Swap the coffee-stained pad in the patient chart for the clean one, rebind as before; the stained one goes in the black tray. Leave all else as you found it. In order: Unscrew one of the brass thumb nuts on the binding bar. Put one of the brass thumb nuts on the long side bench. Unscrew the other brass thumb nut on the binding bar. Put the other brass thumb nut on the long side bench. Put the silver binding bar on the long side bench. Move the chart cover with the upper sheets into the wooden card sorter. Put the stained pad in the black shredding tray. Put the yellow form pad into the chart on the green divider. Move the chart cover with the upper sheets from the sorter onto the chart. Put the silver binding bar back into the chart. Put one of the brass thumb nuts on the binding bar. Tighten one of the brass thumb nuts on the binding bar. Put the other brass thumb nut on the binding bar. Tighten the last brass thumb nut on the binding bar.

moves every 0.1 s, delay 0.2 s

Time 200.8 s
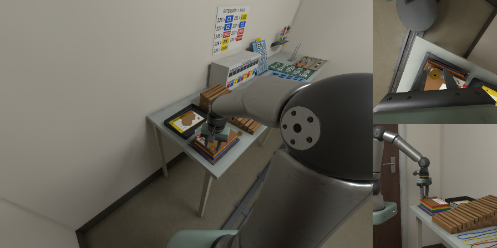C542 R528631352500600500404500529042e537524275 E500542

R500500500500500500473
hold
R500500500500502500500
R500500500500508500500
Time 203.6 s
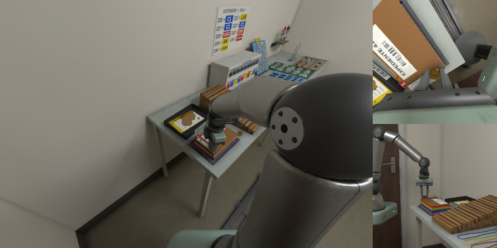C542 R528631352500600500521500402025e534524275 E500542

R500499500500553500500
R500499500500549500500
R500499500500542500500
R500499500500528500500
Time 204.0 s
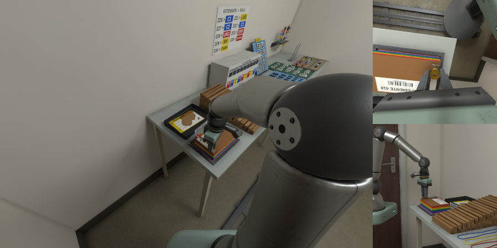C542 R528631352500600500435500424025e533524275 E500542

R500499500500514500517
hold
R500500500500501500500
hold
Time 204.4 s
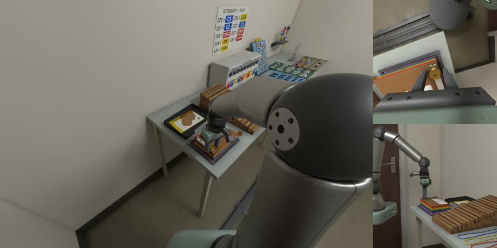C542 R528631352500600500412500453042e533524275 E500542

R500500500500499500500
R500500500500492500500
R500500500500483500500
R500500500500469500500
R500500500500456500500
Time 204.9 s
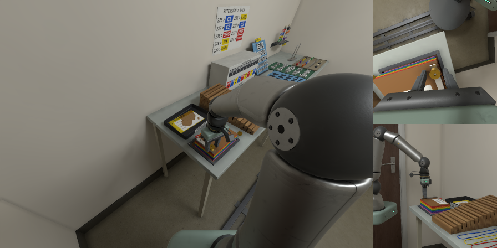C542 R528631352500600500414500448042e533524275 E500542

R500500500500449500500
R500500500500447500500
R500500500500446500500
R500500500500446500500
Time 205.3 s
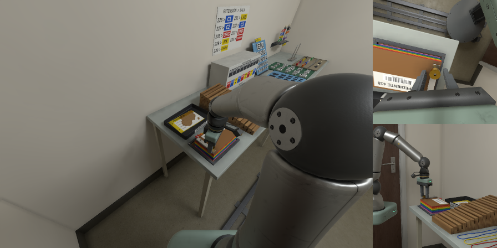C542 R528631352500600500460500408042e533524275 E500542

R500500500500446500500
R500500500500446500500
R500500500500446500500
R500500500500446500500
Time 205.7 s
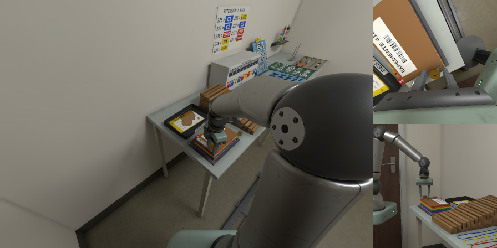C542 R528631352500600500541500409042e534524275 E500542

R500500500500446500500
R500500500500446499500
R500500500501446499500
R500500500500446500500
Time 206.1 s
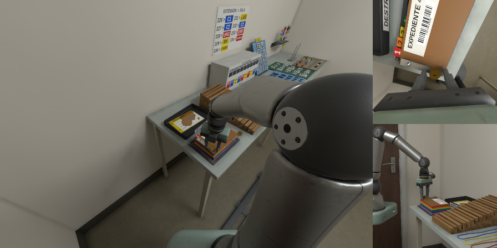C542 R528631352500600500595500469042e534524275 E500542

R500500500500446500500
R500500500500446500500
R500500499500446500500
R500500500500446499500
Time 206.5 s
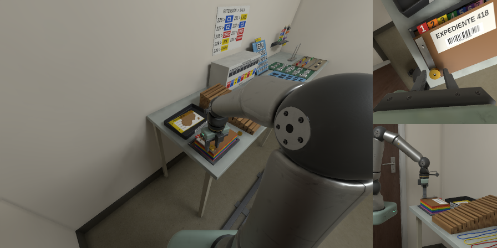C542 R528631352500600501587500550042e535524275 E500542

R500500500500446499500
R500500500500446500500
R500500500500446500500
R500500500500446500500
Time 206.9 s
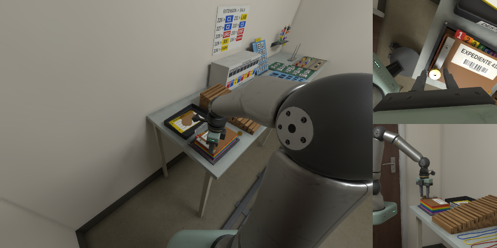C542 R528631352500600500522500598042e535524275 E500542

R500500500500446500500
R500500500501447500500
R500500500501451500500
R500500500500458500500
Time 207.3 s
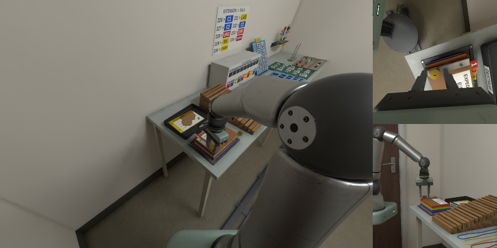C542 R528631352500600500451500587042e536524275 E500542

R500501500500473500500
R500501500500486500500
hold
hold
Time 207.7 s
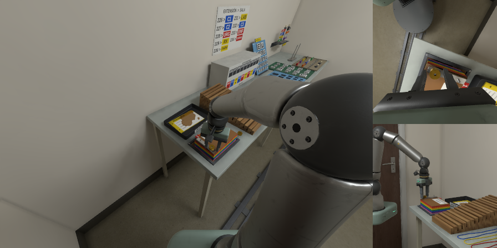C542 R528631352500600501406499534042e536524275 E500542

hold
R500500500500500500460
R500500500500500500460
R500500500500500500473
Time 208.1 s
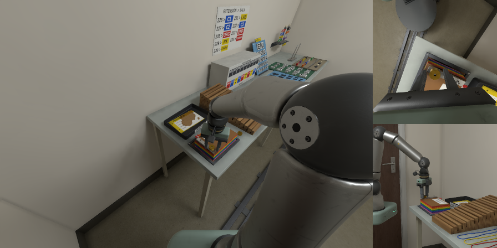C542 R528631352500600500404499529042e536524275 E500542

hold
R500500500500504500500
R500500500500512500500
R500500500500524500500
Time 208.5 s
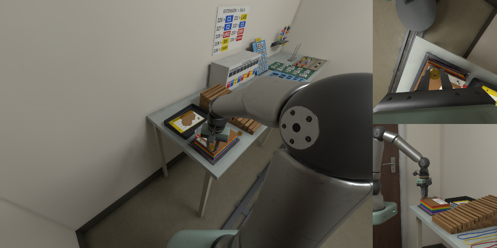C542 R528631352500600500404499529025e536524275 E500542

R500500500500538500500
R500500500500548500500
R500500500500552500500
R500500500500554500500
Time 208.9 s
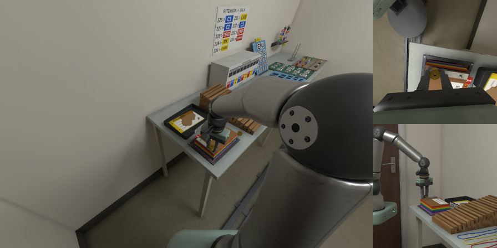C542 R528631352500600501421499561025e536524275 E500542

R500500500500554501500
R500500500500554501500
R500500500500555500500
R500500500500554500500
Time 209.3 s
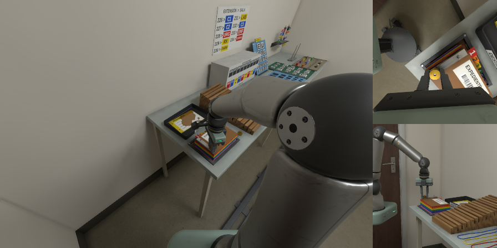C542 R528631352500600501490499600025e536524275 E500542

R500500500500554501500
R500500500500554501500
R500500500500554501500
R500500500500555501500
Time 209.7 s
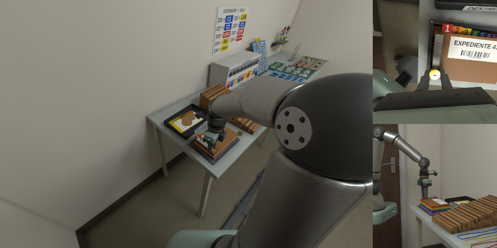C542 R528631352500600501559499581025e535524275 E500542

R500500500500555501500
R500499500500554501500
R500499500500554501500
R500499500500555501500
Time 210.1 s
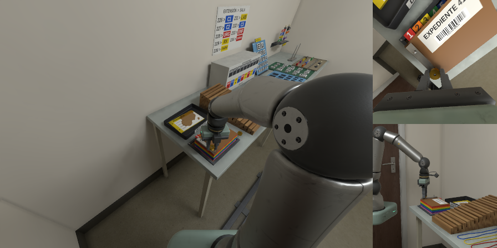C542 R528631352501600500600499510025e534524275 E500542

R500499500501554501500
R500499500501554501500
R500499500501554501500
R500499500501554501500
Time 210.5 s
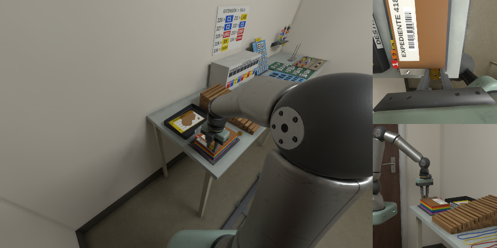C542 R528631352501600500574500433025e534524275 E500542

R500499500501555501500
R500499500501554500500
R500499500500554500500
R500499500500552500500
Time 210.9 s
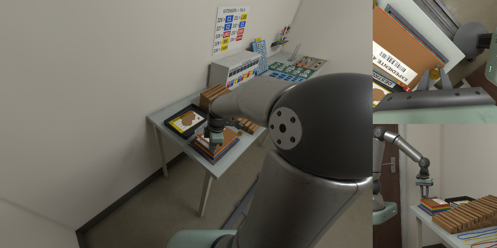C542 R528631352500600500500500400025e533524275 E500542

R500499500500546500500
R500499500500535500500
R500499500500521500500
R500499500500509500517
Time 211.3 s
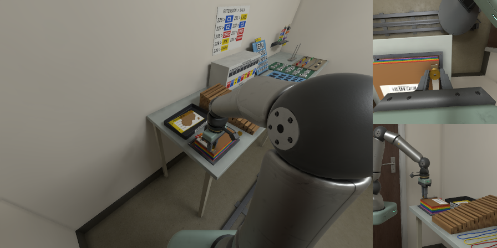C542 R528631352500600500428500430025e533524275 E500542

R500499500500503500500
hold
hold
R500500500500496500500
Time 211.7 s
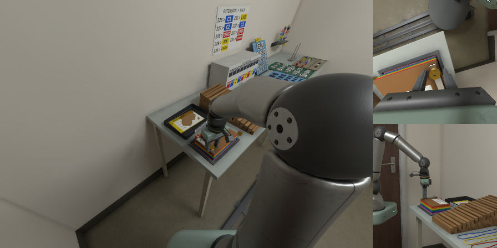C542 R528631352500600500412500453042e533524275 E500542

R500500500500488500500
R500500500500476500500
R500500500500462500500
R500500500500452500500
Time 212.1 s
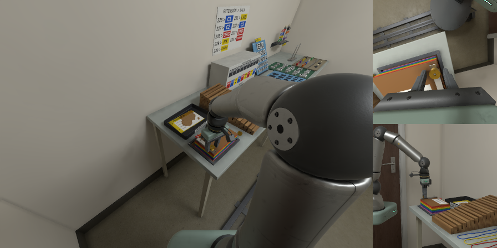C542 R528631352500600500416500446042e533524275 E500542

R500500500500448500500
R500500500501446500500
R500500500501446500500
R500500500500446499500
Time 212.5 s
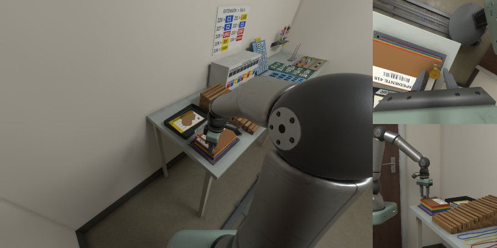C542 R528631352500600500460500408042e533524275 E500542

R500500500500446499500
R500500500500446500500
R500500500500446500500
R500501500500446499500
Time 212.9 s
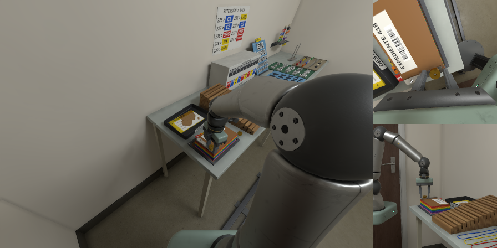C542 R528631352500600501550501413042e534524275 E500542

R500500500500446499500
R500500500500446500500
R500500500500446500500
R500500500500446499500
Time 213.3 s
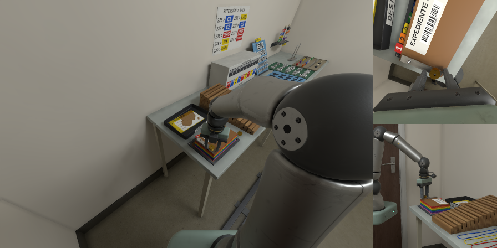C542 R528631352500600501598500479042e534524275 E500542

R500500500500446499500
R500500500500446500500
R500500500500446500500
R500500500500446499500
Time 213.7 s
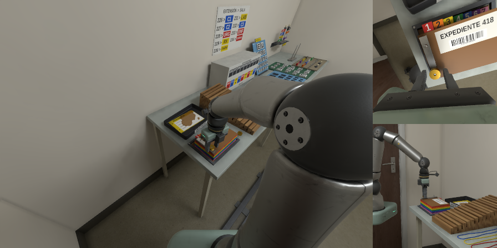C542 R528631352500600501581500559042e535524275 E500542

R500500500500446499500
R500500500500446500500
R500500500500446500500
R500500500500446500500
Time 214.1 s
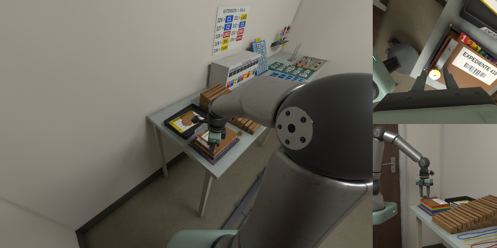C542 R528631352500600501511499599042e535524275 E500542

R500500500500446500500
R500500500500449500500
R500500500500454499500
R500500500501465500500
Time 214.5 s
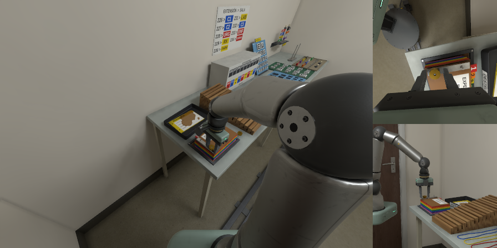C542 R528631352500600500434500575042e536524275 E500542

R500501500500480500500
R500501500500492500500
R500500500
hold
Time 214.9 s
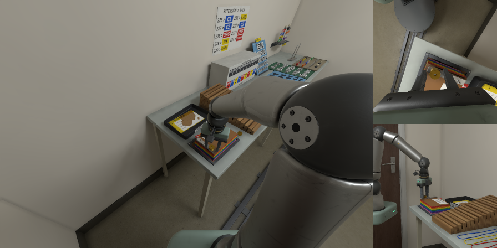C542 R528631352500600500405500531042e536524276 E500542

R500500500500500500500
hold
hold
R499500500
R499501500499500500460
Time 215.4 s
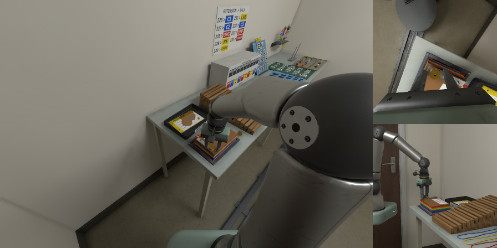C542 R528631352500600501404500529042e536524275 E500542

R500501500499500500460
R500500500500500500460
hold
R500499500500504500500
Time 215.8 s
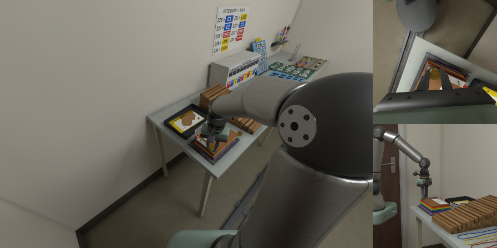C542 R528632352500600500404500529025e536524276 E500542

R500499500500512500500
R500499500500524500500
R500499500500538500500
R500499500500548500500
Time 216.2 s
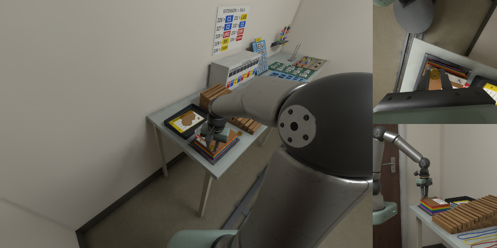C542 R528632352500600500409500541025e536524276 E500542

R500499500500553500500
R500499500500554500500
R500499500500554499500
R500499500500554499500
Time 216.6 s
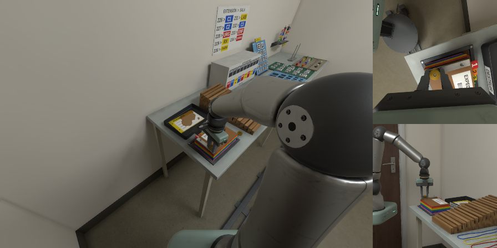C542 R528632352500600500461500592025e536524276 E500542

R500499500500555500500
R500499500500554500500
R500499500500554500500
R500499500500555500500
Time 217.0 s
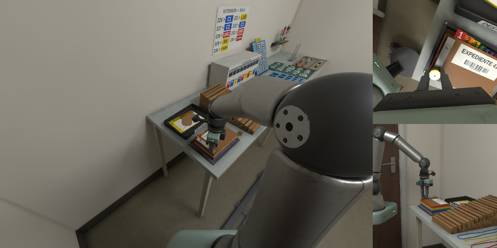C542 R528632352500600500542500591025e535524276 E500542

R500499500500555500500
R500499500500554500500
R500499500500554500500
R500499500500555500500
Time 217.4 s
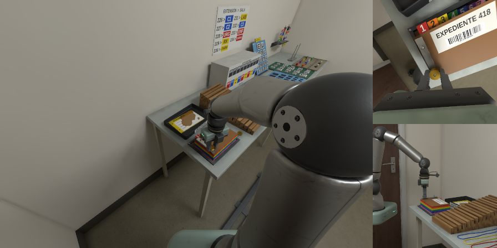C542 R528632352500600500595500531025e535524276 E500542

R500499500500555500500
R500499500500554500500
R500499500500554500500
R501499499500547500500
